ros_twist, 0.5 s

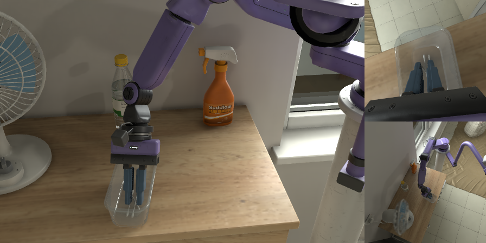R 326 429 27, -31 45 -84, 82 57 0, 13. Camera -112 820 624, 51 -64 -57, -78 -62 0

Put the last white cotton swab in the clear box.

twist: {linear: {x: 0.029, y: -0.041, z: 0.179}, angular: {x: 0.00, y: 0.00, z: 0.00}}
gripper: {position: 0.053}
